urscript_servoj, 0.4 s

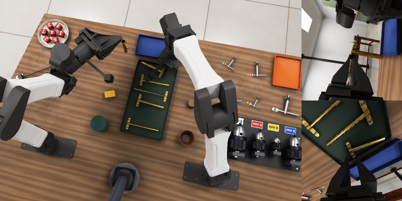R joints 29 36 79 58 92 53, 423 -69 25, 13 3 -99, 41 91 9, 20. L joints 14 5 150 -65 68 90, 439 97 171, 80 -59 0, 0 1 -100, 8. Camera 92 -78 943, 21 4 -98, 19 -98 0
servoj([0.4983, 0.6272, 1.3706, 1.0105, 1.6046, 0.9293]) # right
rq_move(187) # right
servoj([0.2441, 0.0909, 2.6124, -1.1305, 1.1785, 1.5637]) # left
rq_move(229) # left

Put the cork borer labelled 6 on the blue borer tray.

servoj([0.5668, 0.6291, 1.3391, 1.0251, 1.6883, 0.7712]) # right
rq_move(255) # left
